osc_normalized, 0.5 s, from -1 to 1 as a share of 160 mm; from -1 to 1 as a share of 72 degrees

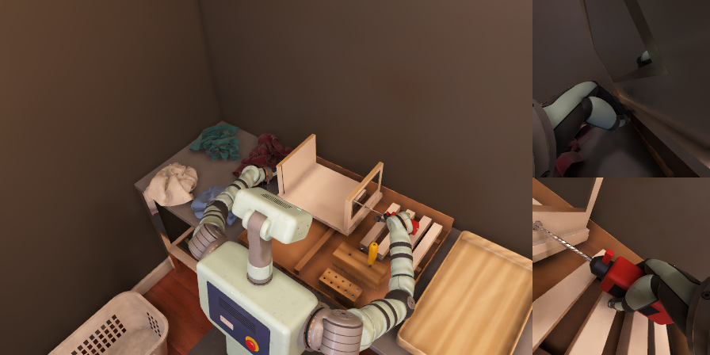R 707 -98 71, 12 22 -97, 99 -2 12, 12, tips 11 22 105, 19 52 101, 4 41 97. L 691 406 62, 45 -45 -77, -84 8 -54, 0, tips 11 -35 103, 18 -40 105, 4 -41 105. Base. Camera -336 -485 1373, 50 52 -69, 65 -75 -9

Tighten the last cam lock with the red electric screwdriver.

[-0.003, 0.030, -0.001, 0.000, 0.000, 0.000, 1.00, 0.000, 0.000, 0.000, 0.000, 0.000, 0.000, 0.000, 0.000, 0.000, 0.000, 0.000, 0.000, 0.001, 0.001, -0.005, 1.00, 0.001, 0.010, 0.000, -0.007, -0.003, -0.001, 0.000, 0.000, 0.000, 0.000, 0.000, 0.000]
